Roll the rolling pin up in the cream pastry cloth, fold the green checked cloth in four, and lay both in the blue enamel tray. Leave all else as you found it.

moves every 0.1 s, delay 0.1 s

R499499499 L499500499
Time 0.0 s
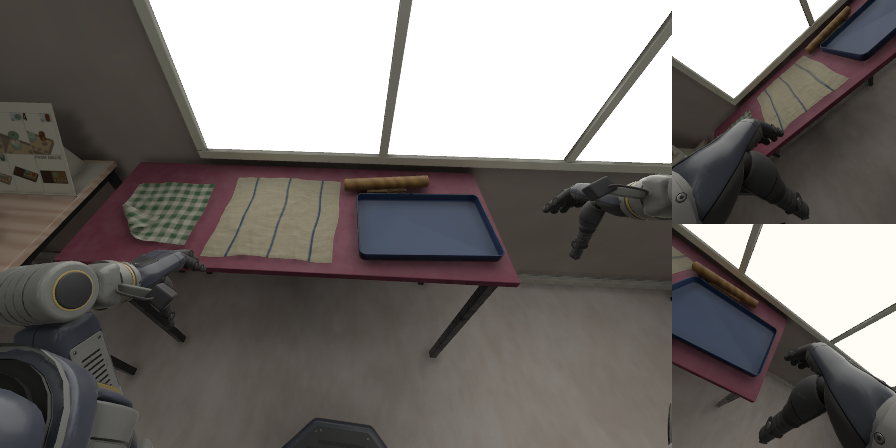C548 R612604339500600500511500599096t515488623i521606624m504606625r487607622l472604602e613603254 L427622312500600500489500401096t515512623i521394624m504394625r487393622l472396602e426632242

R500500499
R500502499 L500499499e494501502
R500505499 Le488502503
R499507499e500508500 Le484503504
R499509499e500510500 L499499499e482503506
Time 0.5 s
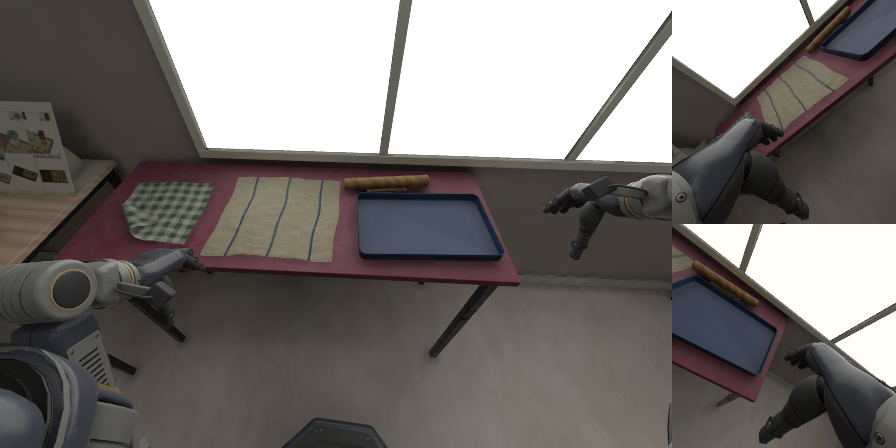C548 R612605339500600500511500599096t515488623i521606624m504606625r487607622l472604602e613603254 L427620312500600500489500401096t515512623i521394624m504394625r487393622l472396602e422631244

R499511499e500512501 Le479504508
R500513499e500514501 Le477504509
R500515499e500516501 Le475504511
R500517499e500517500 Le475504513
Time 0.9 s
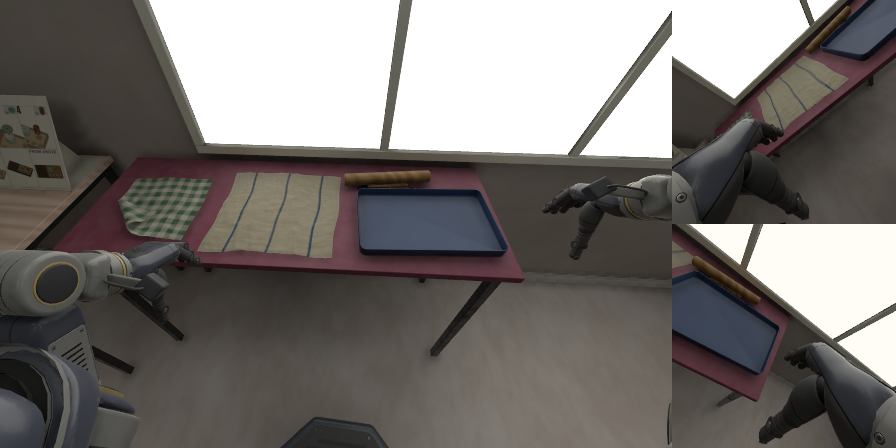C548 R612605339500600500511500599096t515488623i521606624m504606625r487607622l472604602e613604254 L427614312500600500489500401096t515512623i521394624m504394625r487393622l472396602e413627247

R499518499e500519500 Le475503515
R499519499e500520501 Le476502516
R500520499e500520500 Le477501515
R500520499e500520500 Le476498512
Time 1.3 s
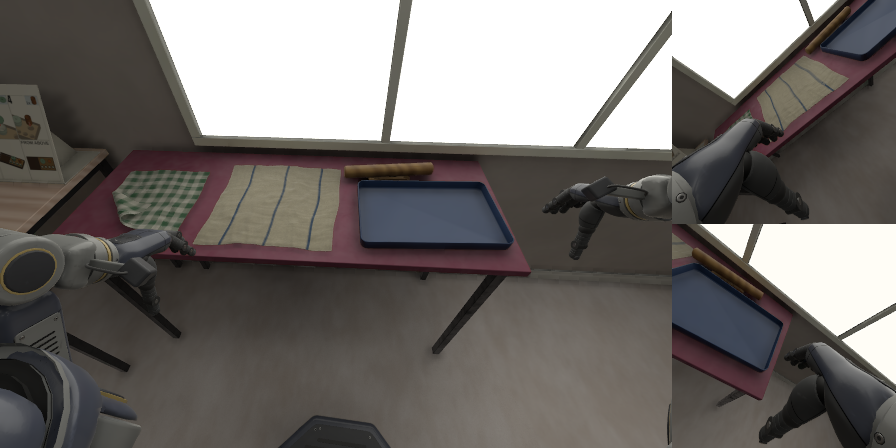C548 R612605339500600500511500599096t515488623i521606624m504606625r487607622l472604602e613604254 L427605312500600500489500401096t515512623i521394624m504394625r487393622l472396602e402620254

R500520499e499521500 Le475496509
R499520499e499521500 Le477495508
R499520499e500520500 Le479495508
R500519499e500519500 Le481495508
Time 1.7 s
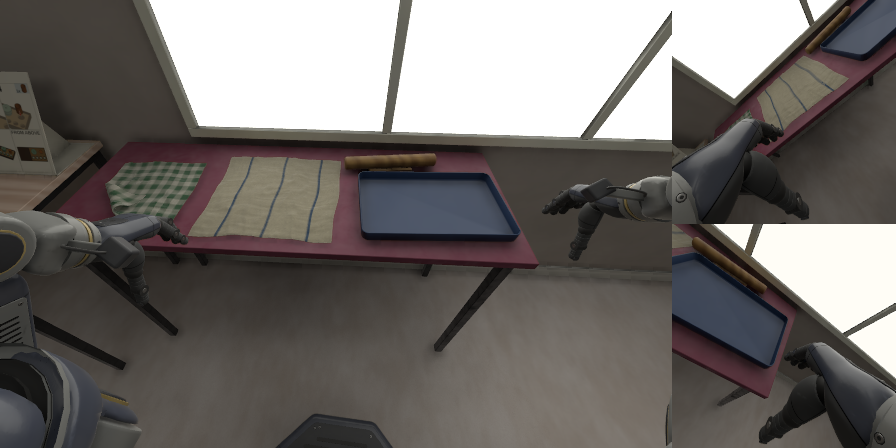C548 R612605339500600500511500599096t515488623i521606624m504606625r487607622l472604602e613604254 L427596312500600500489500401096t515512623i521394624m504394625r487393622l472396602e392609257

R500517499e501519501 Le483495507
R500516499e501518502 Le485496507
R500515499e501516501 Le488497506
R500513499e501513501 Le491497505
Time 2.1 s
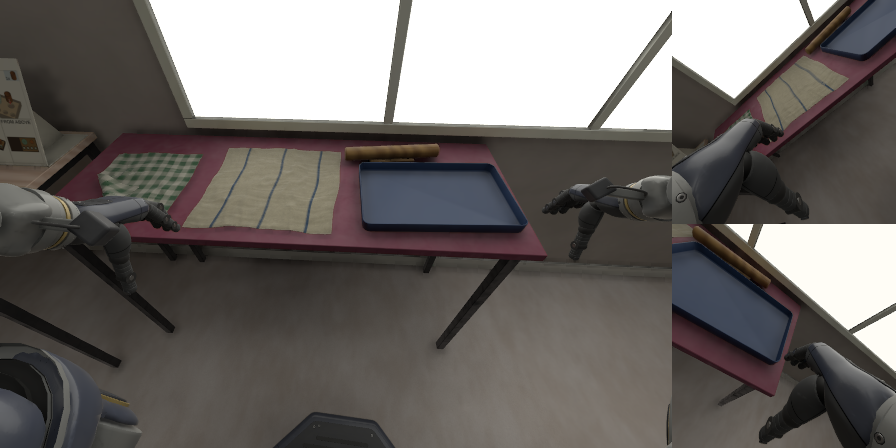C549 R612605339500600500511500599096t515488623i521606624m504606625r487607622l472604602e613603254 L427587312500600500489500401096t515512623i521394624m504394625r487393622l472396602e385597260

R500510499e500511501 L500500499e494498503
R500508499e500509501 Le496499502
R500507499e500507500 L500501499
R500504499
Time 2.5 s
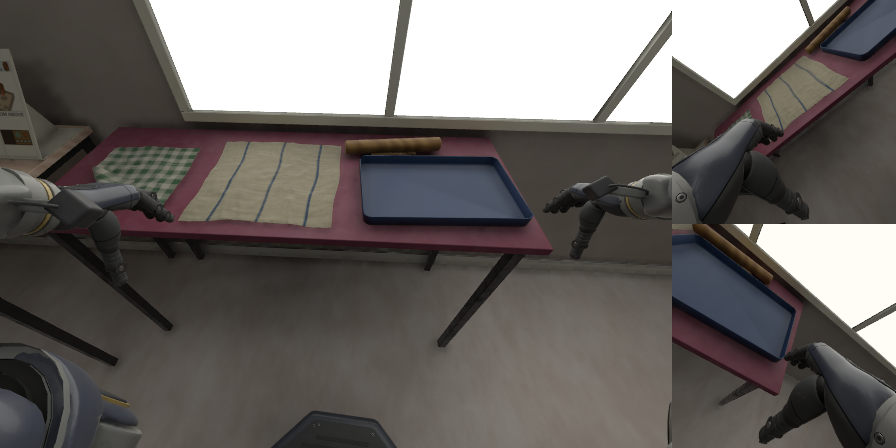C548 R612604339500600500511500599096t515488623i521606624m504606625r487607622l472604602e614603254 L427583312500600500489500401096t515512623i521394624m504394625r487393622l472396602e383592262

hold
hold
hold
B501501500
B505506501
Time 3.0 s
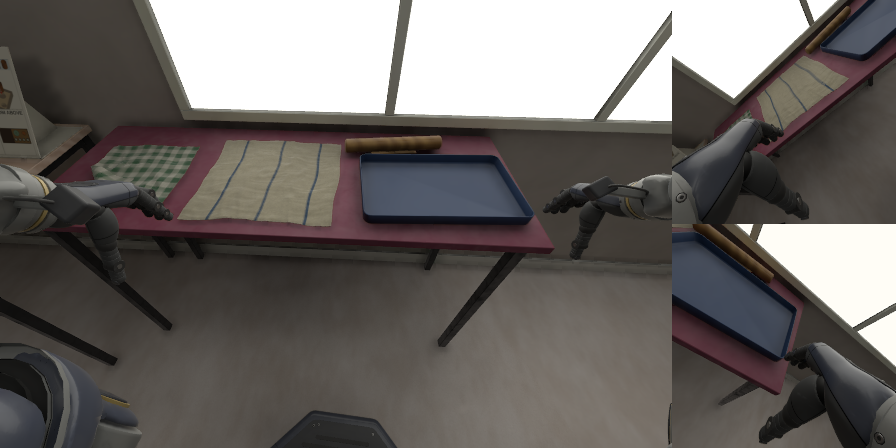C548 R612605339500600500511500599096t515488623i521606624m504606625r487607622l472604602e613603254 L427582312500600500489500401096t515512623i521394624m504394625r487393622l472396602e383592262

B512516502
B521527502
B528536503
R496500502 B533543504
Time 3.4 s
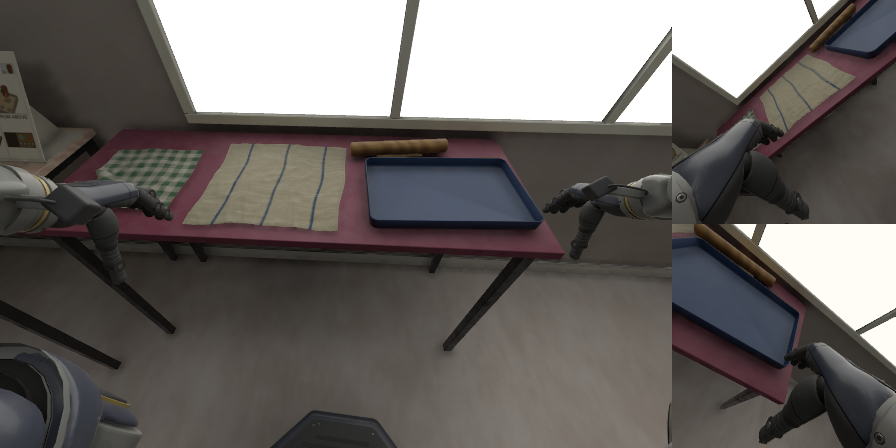C548 R612605339500600500511500599096t515488623i521606624m504606625r487607622l472604602e610603257 L427582313500600500489500401096t515512623i521394624m504394625r487393622l472396602e380592264

B536547505
B537548504
B535546504
L500499498 B532542504
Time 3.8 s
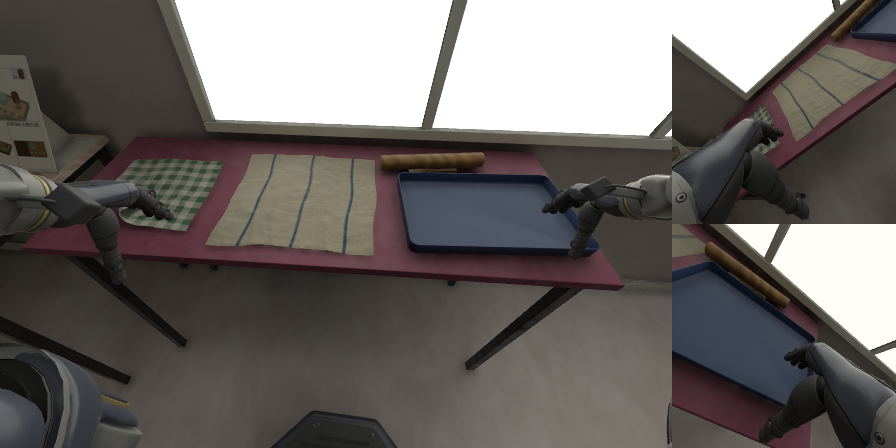C549 R612605339500600500511500599096t515488623i521606624m504606625r487607622l472604602e614603253 L428583312500600500489500401096t515512623i521394624m504394625r487393622l472396602e383592261

B528536504
B522528503
B514518502
B506508500
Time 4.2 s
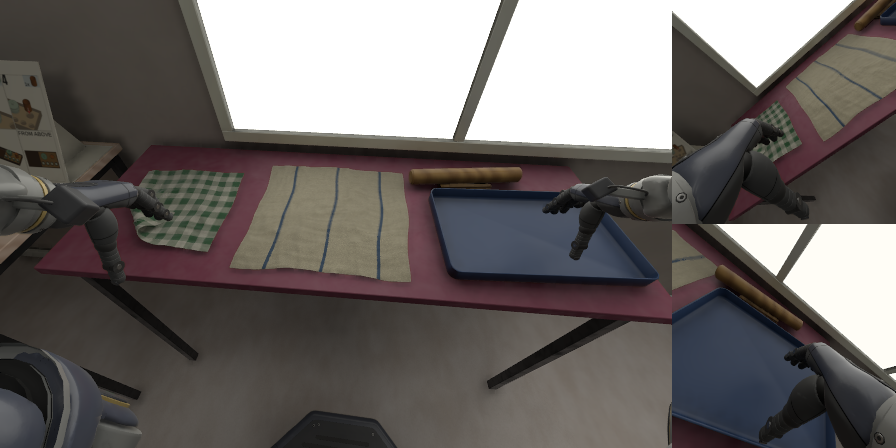C549 R612605338500600499511500599096t515488623i521606624m504606625r487607622l472604602e614603253 L428583312500600500489500401096t515512623i521394624m504394625r487393622l472396602e383592261

hold
hold
hold
hold
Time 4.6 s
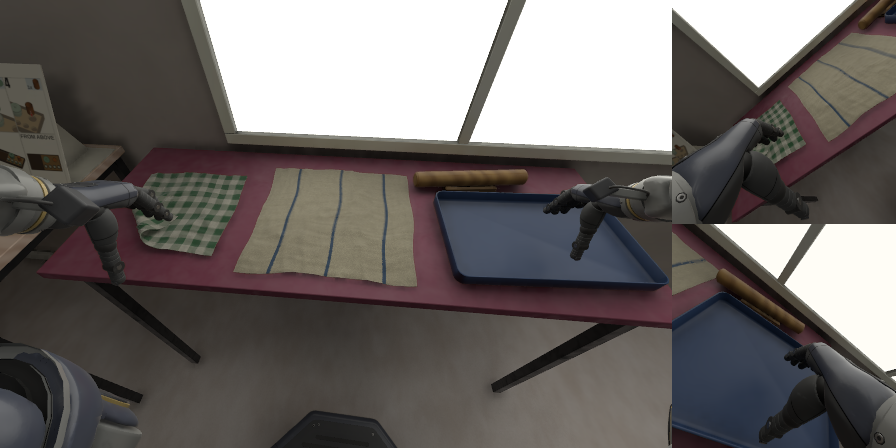C548 R612605339500600500511500599096t515488623i521606624m504606625r487607622l472604602e613603254 L427582312500600500489500401096t515512623i521394624m504394625r487393622l472396602e382592262

hold
hold
hold
hold
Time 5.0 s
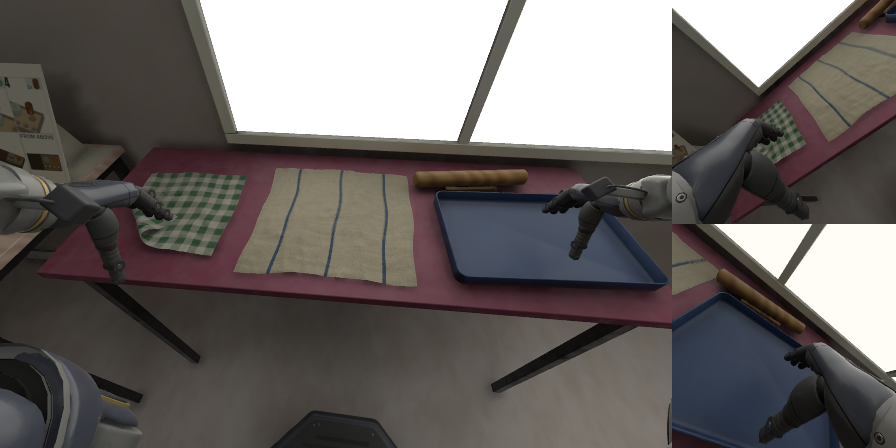C549 R612605339500600500511500599096t515488623i521606624m504606625r487607622l472604602e614603254 L427583312500600500489500401096t515512623i521394624m504394625r487393622l472396602e383592262

Lr500501500
Li501500500m501500500r500518501l500505503
Li502500500r501548490l503533506
Lm502500500r502563461l507560489
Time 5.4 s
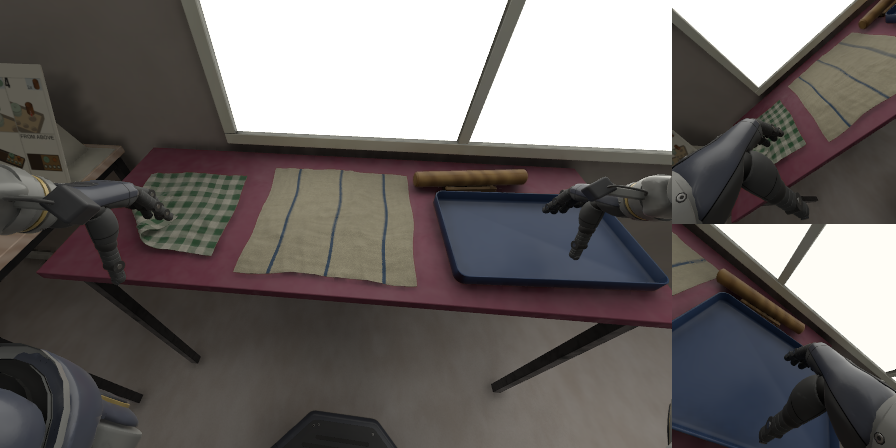C548 R612605339500600500511500599096t515488623i521606624m504606625r487607622l472604602e613603254 L427583312500600500489500401096t515512623i522395624m505394625r488427619l474416609e383592262

Li502500500r502545449l507558460
Lr502519456l502531454
Ll501506468
Ll501500491
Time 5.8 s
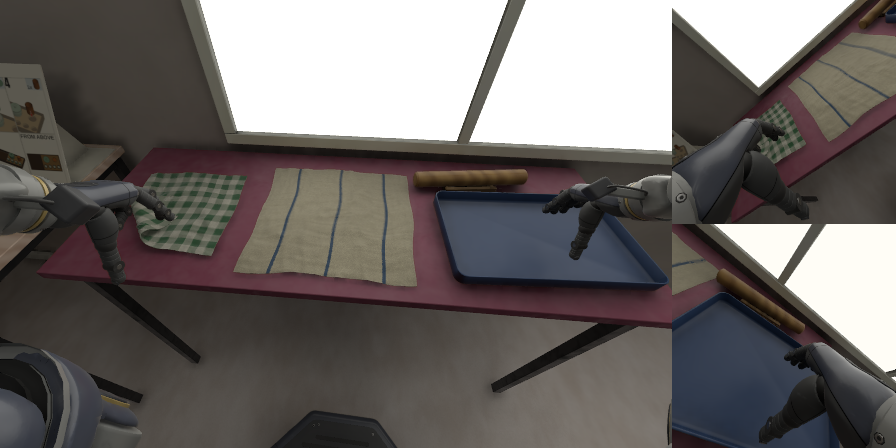C548 R612605339500600500511500599096t515488623i521606624m504606625r487607622l472604602e613603254 L427583312500600500489500401096t515512623i524395624m506394625r490460569l478461564e383592262

Lr500500498l501500496
Rr500499500 Lr500500499
Ri501500500m501500500r500482501l500495503 Ll500500498
Ri502500500r501452490l503467506 Ll500500499
Rm502500500r502437461l507440489
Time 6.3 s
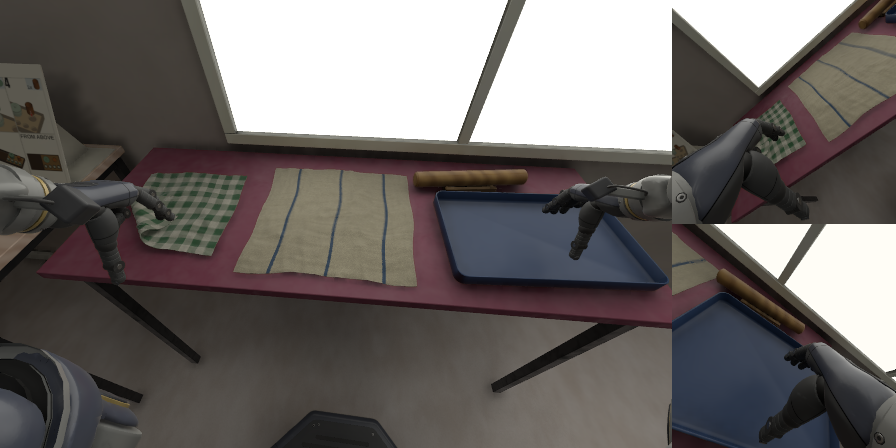C548 R612605339500600500511500599096t515488623i522605624m504606625r487596623l472601604e613603254 L427583312500600500489500401096t515512623i524395624m506394625r490460566l479461560e383592262

Ri502500500r502455449l507442460
Rr502481459l502469454
Rr501497482l501494468
Rr500499496l501500491
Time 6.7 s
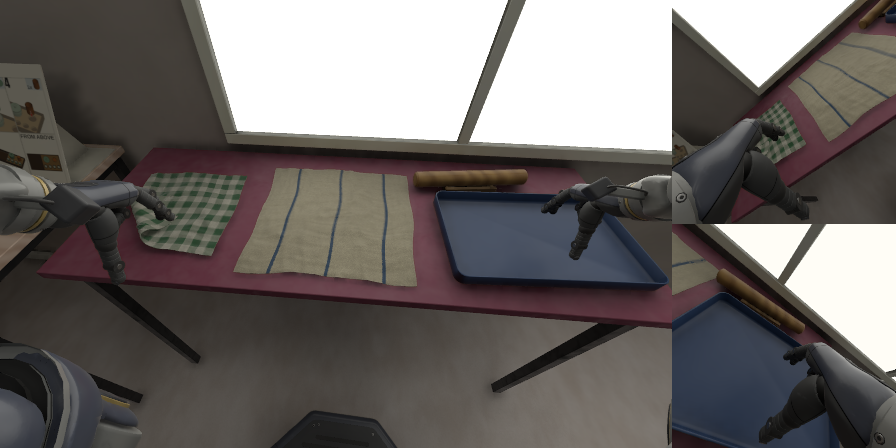C548 R612605339500600500511500599096t515488623i524605624m506606625r490540572l478538567e613603254 L427583312500600500489500401096t515512623i524395624m506394625r490460566l479461560e383592262

R499499500t500503501i500494501m500497500r500500495l501500496 Lt500497501i500506501m500503500
R498499505t500511501i500485501m500488500 L502502502500502500500t500489501i500515501m500512500
R495499512501499500500t500511501i500486501 L504504506500505500500t500488501i500514501m500512500e499500497
R491499524501498500500t500513500i500489500m500488500 L507508512500509500500t500487500i500511500m500512500e498500494
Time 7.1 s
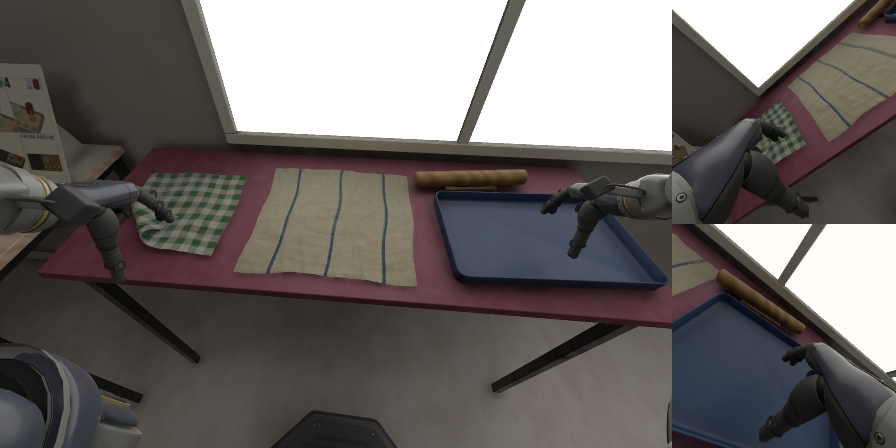C548 R612605341500600500511500599087t515494625i524595626m506599625r490540567l479539560e613602256 L428583313500600500486500401087t515506625i524405626m506401625r490460566l479461560e383592261

R486498534501497500500t500511500i500496500m500489500 L510512516500513500500t500489500i500511500m500512500e500501496
R483497541502496500500t500506500i500496500m500495500 L513515520500516500500t500487500i500511500m500512500e498500496
R483497543502496500500t500505500i500497500m500495500 L514516522501517500500t500493500i500504500m500511500e497496497
R483496544502496500500t500507500r500500499l500500499 L513516522501517500500t500495500i500503500m500505500e501500504
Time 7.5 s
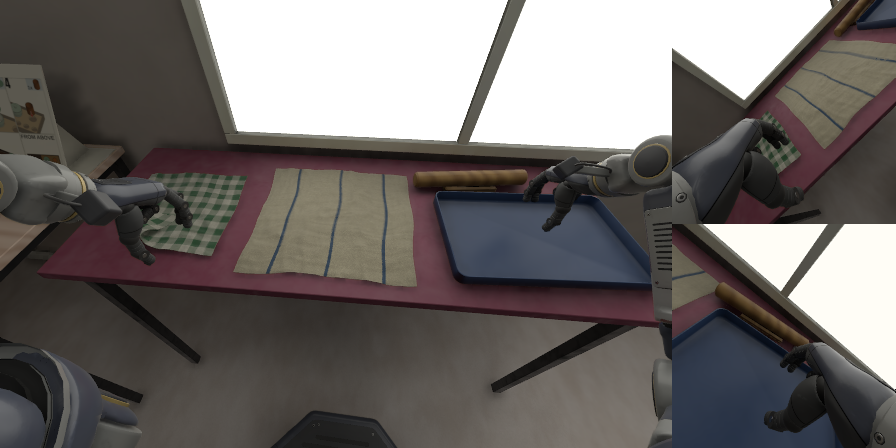C549 R604604359500600502505498600066t515506624i524587626m506588625r490540566l479539560e611596268 L434590323499600499463499407056t515490624i524419626m506417625r490460566l479461560e382591260

R483496545503496499500t500502500r500501500l500500499 L514516522501517499500t500501500i500501500m501500500e506506512
R482496545503496499500t500507500i500497500m500496500r500500499 L515516522501517499500t500492499i500505499m500503499r500500499l500500499
R482497544503496500500t500498500i500499500m500499500r500500501l500500501 L514516522501517500500t500498500i500501500m500502500r499500500l501500500
R484498543503497500500 L514516522501517500500t500493500i500504500m500504500r500500499
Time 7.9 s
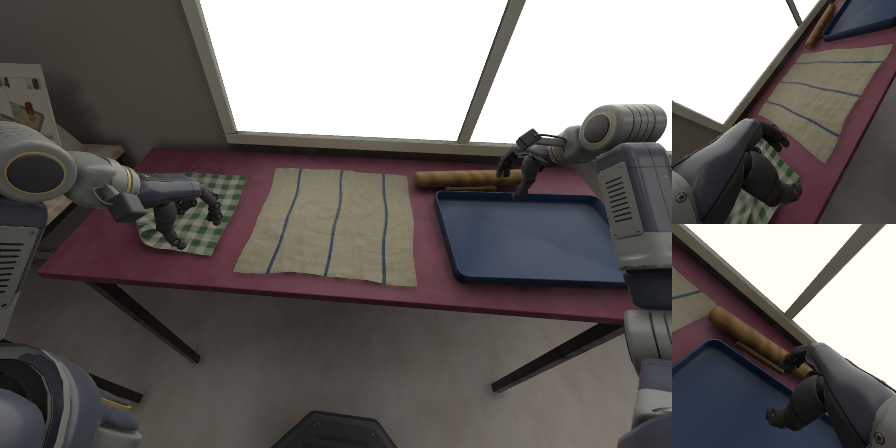C549 R597603377500600504500496600058t515512624i524584626m506585625r490540566l479539559e605588283 L439596332500600500442500418050t515486624i524422625m506420625r490460566l479461559e385594266

R485501541502497500500i500501500 L513515521500517500500t500501500i500499500m500500501r500500501
R487506534502498500500 L512513518500514500500
R489511526502499500500r500500499 L510510514501511500500m500499500
R493511517 L506505508501507500500
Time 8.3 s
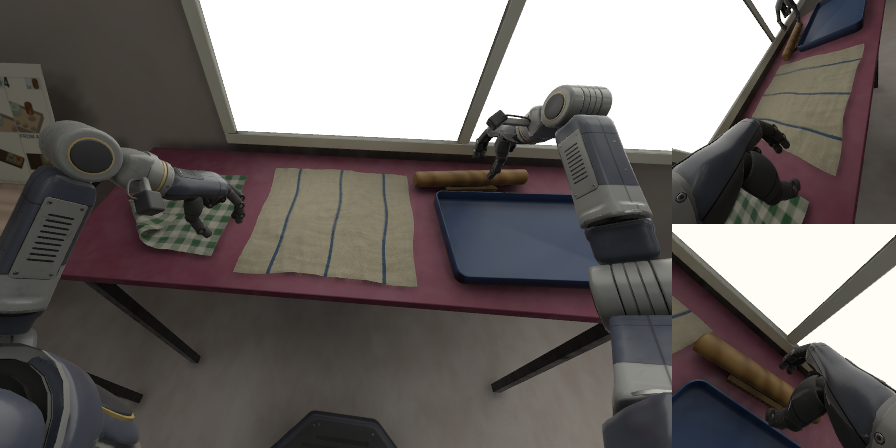C549 R591605394500600506496494600061t515509624i524585626m506585625r490540567l479539560e596582293 L445603341500600499425499434049t515485624i524421625m506421626r490460566l479461560e389595273

R497508509 L503502502
R499504503 L501500500500501500500
R500501500
hold
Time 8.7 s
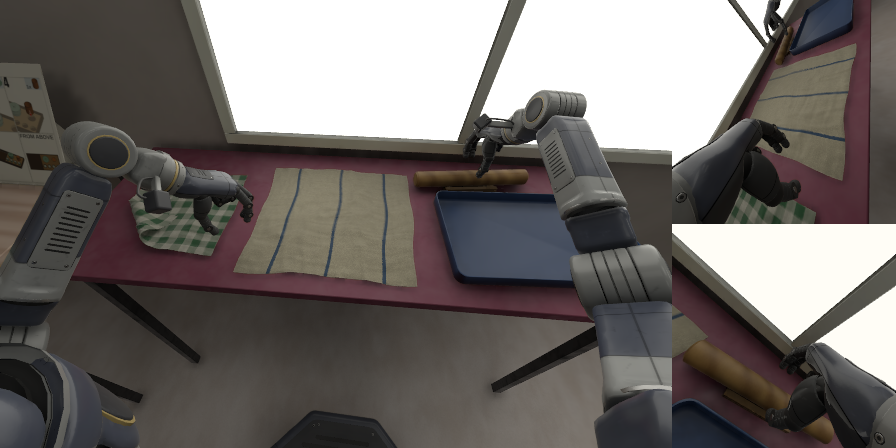C549 R589608398500600507496493600061t515508624i524585626m506585625r490540566l479539560e594582295 L446604343500600500421500438050t515486624i524421625m506421625r490460567l479461560e389595275

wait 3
R500499498 L500499498
hold
R501499498 L500499498
hold
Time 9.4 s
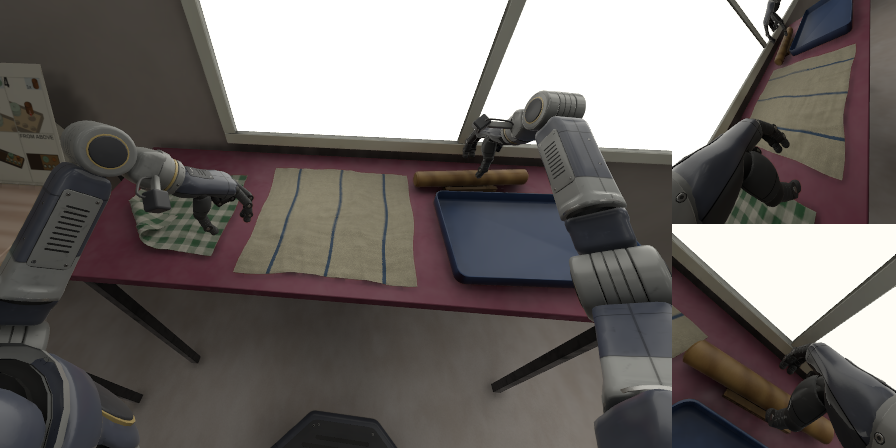C549 R589608398500600507496493600061t515508624i524585626m506585625r490540566l479539560e594582294 L446604342500600500422500438050t515486624i524421625m506421625r490460567l479461560e389595274

hold
hold
R500503498
R500508496t500504500i500496500m500496500
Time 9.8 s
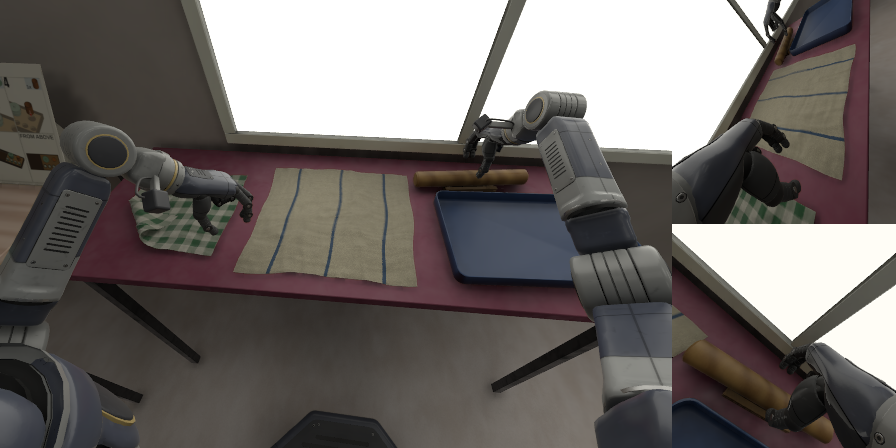C549 R589609398500600507496493600061t515508624i524585626m506585625r490540566l479539560e594583294 L446604342500600500422500438050t515486624i524421625m506421625r490460567l479461560e389595274

R501514495i500499500m500498500l500500499
R501518495t500510500i500496500m500496500r500500498l500500498e502509495
R500517497t500501500i500499500m500499500r500500501l501500500e501507496
R500515498t500507499i500495499m500495499r500500499l501500499
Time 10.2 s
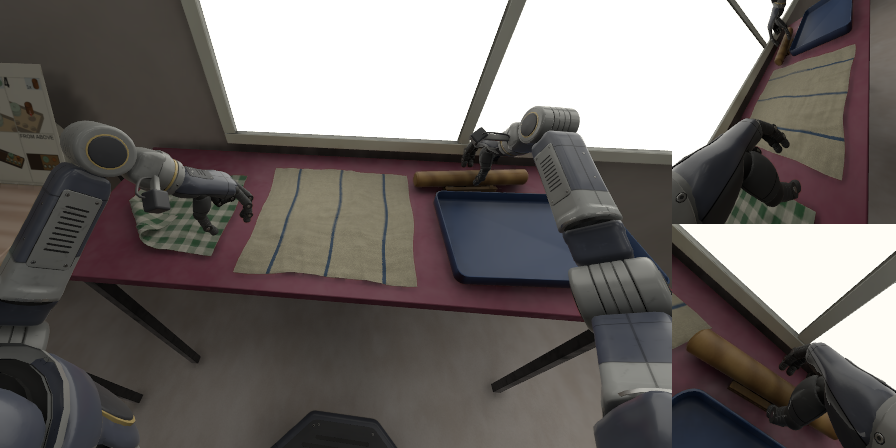C549 R589616397500600507496493600052t515515624i524581626m506581625r490540565l479539559e595587292 L446604342500600500422500438050t515486624i524421625m506421625r490460567l479461560e389595274

R500510499t500498500i500499500m500499500r500500501l500500501
R500506499
Rl500500501
hold
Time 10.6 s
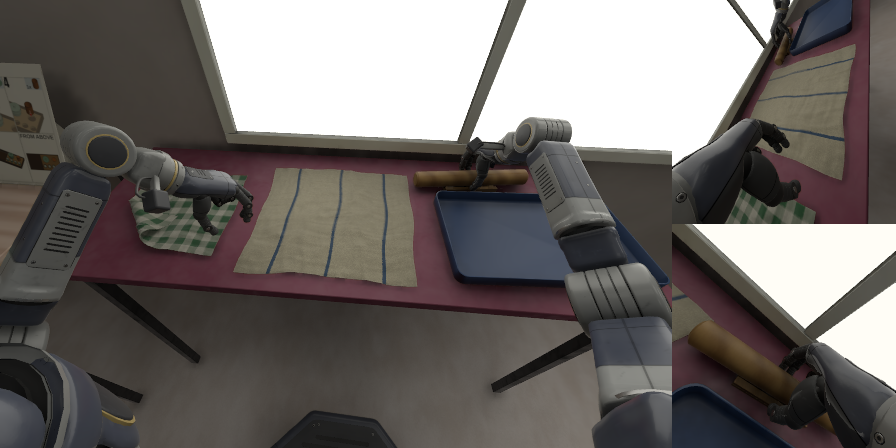C549 R590619396500600507496493600051t515514624i524581626m506580625r490540566l478539560e595588291 L446604342500600500422500438050t515486624i524421625m506421625r490460567l479461560e389595274

Rt500504500i500496500m500496500
Rt500505500i500495500m500495500
Rt500505500i500495500m500495500
Rt500504500i500494500m500501500
Rt500504500i500494500
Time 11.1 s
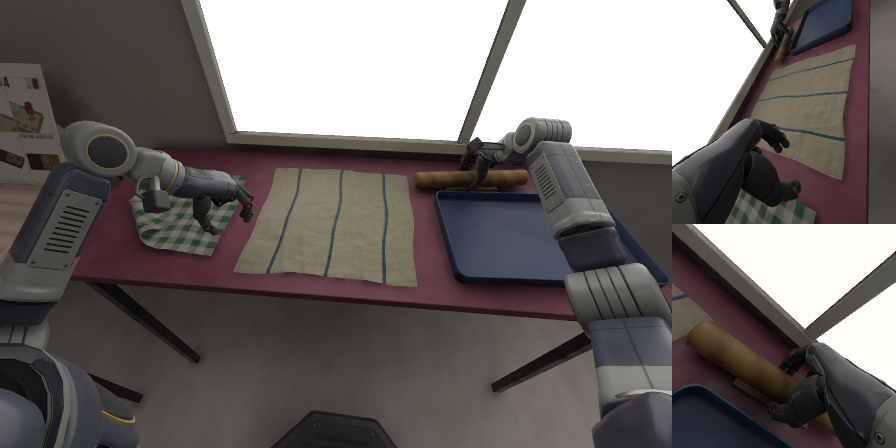C549 R590619396500600507496493600042t515519624i524575626m506576625r490540566l479539560e595588291 L446604342500600500422500438050t515486624i524421625m506421625r490460567l479461560e389595274

Rt500504500i500499500
Rt500502499i500498499m500498499
Rt500508499i499495499m500494499r500500498l500500498
Rt501514497i499490498m500491498r500500497
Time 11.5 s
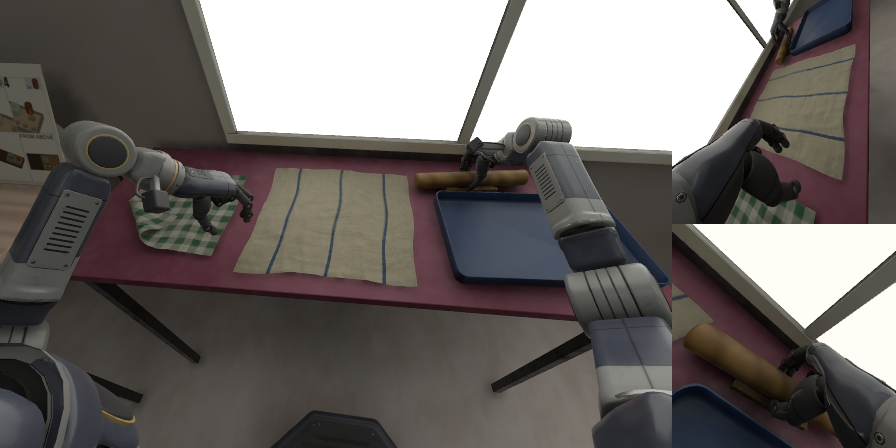C549 R590619396500600507496493600041t515520624i524574625m506577625r490540566l479539560e595588291 L446604342500600500422500438050t515486624i524421625m506421625r490460567l479461560e389595274

Rt501516496i499490498m500492498l501500497
Rt501517496i499489498m500493498r500500497l501501497
R500496499r500500497
R500492499l501500498
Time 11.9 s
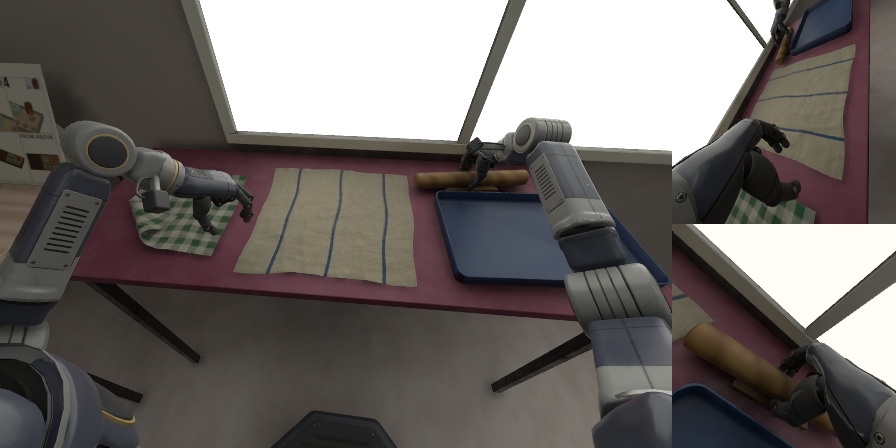C549 R590619396500600507496493600037t515521624i524573625m506574624r490540562l479540556e595588291 L446604342500600500422500438050t515486624i524421625m506421625r490460567l479461560e389595274

R499485499r500500497l500500498
R497480498
R494476496t502517497r500501497l500500498
R493476496
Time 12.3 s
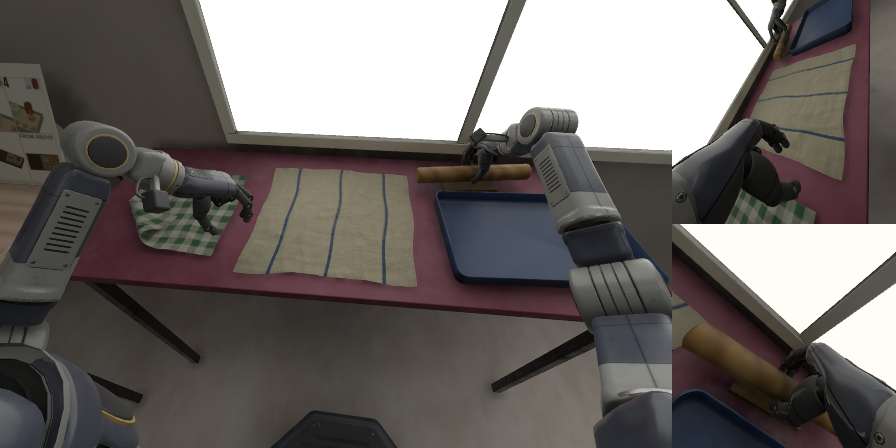C549 R588611396499600507496493600037t515521624i524573625m506574624r490540559l479540554e595585292 L446604342500600500422499438050t515486624i524421625m506421625r490460567l479461560e389595274

R494482497l500501498
R494489497
R497494498t502517496r499501499
R499497499
